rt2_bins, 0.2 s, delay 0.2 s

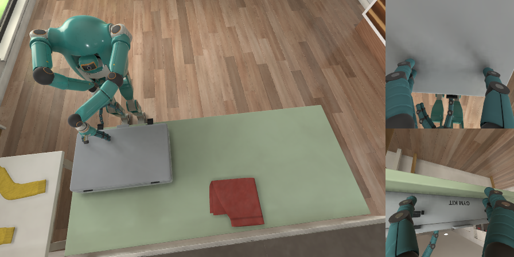R 396 65 46, 67 33 -66, -44 90 0, 126, tips 0 -75 145, 12 74 146, -12 74 147. L 595 15 137, 6 2 -100, 2 -100 -1, 126, tips 0 75 146, 12 -74 147, -12 -74 147. Base. Camera 1098 562 1269, -41 5 -91, 11 99 0

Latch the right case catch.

0 128 128 128 128 128 128 0 128 128 128 128 128 128 128 128 128 128 128 125 128 128 128 0 128 128 128 128 128 128 128 128 128 128 128 128
